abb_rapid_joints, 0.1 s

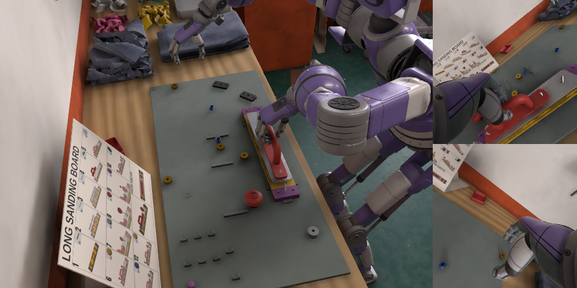R joints 129 71 -97 100 73 -59 34, 571 -351 162, 0 0 -100, 100 0 0, 66, tips 15 6 124, 21 87 125, 4 88 125, -13 88 122. L joints 133 31 -109 141 52 -85 112, 391 34 111, 0 0 -100, -100 7 0, 16, tips 15 -31 124, 20 -63 125, 4 -62 125, -13 -62 122. Torso joints 391. Base. Camera 661 854 915, -9 -71 -70, -98 19 -7
T_ROB_R: MoveAbsJ [128.5,71.3,-97.0,100.4,73.2,-59.2,34.0], vmax, fine, tool0;
T_ROB_R: g_MoveTo 66.3;
T_ROB_R: Set_thumb [14.8,6.1,124.1];
T_ROB_R: Set_index [20.8,87.2,125.3];
T_ROB_R: Set_middle [3.7,87.6,125.2];
T_ROB_R: Set_ring [-12.7,87.8,121.7];
T_ROB_L: MoveAbsJ [132.6,30.5,-109.2,141.2,51.8,-85.3,111.8], vmax, fine, tool0;
T_ROB_L: g_MoveTo 16.0;
T_ROB_L: Set_thumb [15.5,-31.3,124.1];
T_ROB_L: Set_index [20.3,-62.6,124.9];
T_ROB_L: Set_middle [4.1,-62.0,124.8];
T_ROB_L: Set_ring [-12.6,-61.6,121.6];
Set_torso [391.2];
Set_base [0.0,0.0,0.0];

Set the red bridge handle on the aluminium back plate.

T_ROB_R: MoveAbsJ [128.4,71.3,-97.1,100.3,73.2,-59.1,34.0], vmax, fine, tool0;
T_ROB_R: g_MoveTo 65.9;
T_ROB_R: Set_thumb [14.5,6.6,124.4];
T_ROB_R: Set_index [21.6,87.4,126.0];
T_ROB_R: Set_ring [-12.9,87.9,121.6];
T_ROB_L: MoveAbsJ [132.3,30.4,-109.4,141.2,51.4,-85.4,111.9], vmax, fine, tool0;
T_ROB_L: g_MoveTo 1.3;
T_ROB_L: Set_thumb [15.6,-57.7,114.0];
T_ROB_L: Set_index [20.0,-48.0,119.2];
T_ROB_L: Set_middle [4.6,-52.1,120.2];
T_ROB_L: Set_ring [-11.9,-59.0,120.7];
Set_base [0.2,0.1,0.0];
